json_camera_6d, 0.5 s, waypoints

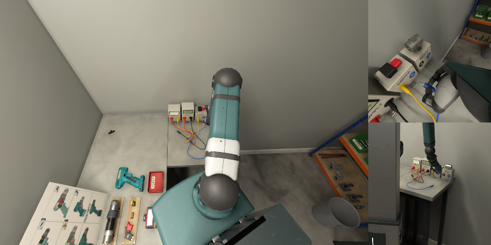R 147 0 1094, -54 12 83, 84 9 53, 0, tips 17 36 106, 19 56 108, 7 45 63. Base. Camera 950, 0 -60 -80
{"arm": {"position": [0.147, 0.000, 1.094], "rotation": [0.008, -0.989, 0.146, 0.842, 0.085, 0.533], "gripper": 0.000, "thumb": [0.017, 0.036, 0.106], "index": [0.019, 0.056, 0.108], "middle": [0.007, 0.045, 0.063]}, "base": [0.000, 0.000, 0.000]}

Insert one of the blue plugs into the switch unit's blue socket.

{"arm": {"position": [0.148, 0.008, 1.138], "rotation": [0.200, -0.948, 0.249, 0.813, 0.302, 0.498], "gripper": 0.000, "thumb": [0.020, 0.057, 0.091], "index": [0.023, 0.035, 0.092], "middle": [0.007, 0.045, 0.063]}, "base": [0.000, 0.000, 0.001]}
